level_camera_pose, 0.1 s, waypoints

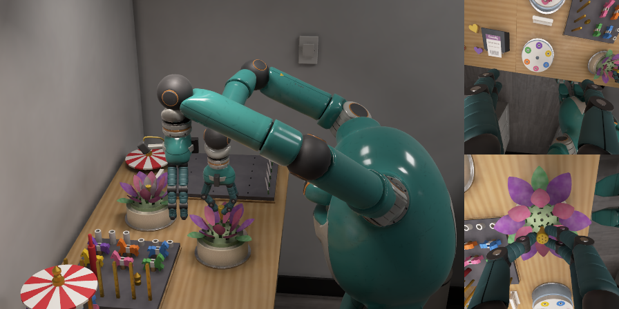R -50 984 1629, 1 100 8, 99 0 -15, 10, tips 0 -15 145, 12 13 147, -12 11 146. L -121 708 1227, 0 100 -1, 2 1 100, 126, tips 0 75 145, 12 -74 147, -12 -74 147. Base. Camera 1148, -1 45 89, 100 2 0
R488746657501600508599500485010t500500500i500500500m500500500 L470677557500600499502501600126t500500500i500500500m500500500 B500500500

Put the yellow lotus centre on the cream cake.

R487751657501600507599501485000t500504499i500495498m500497499 L470677557500600500502500600126
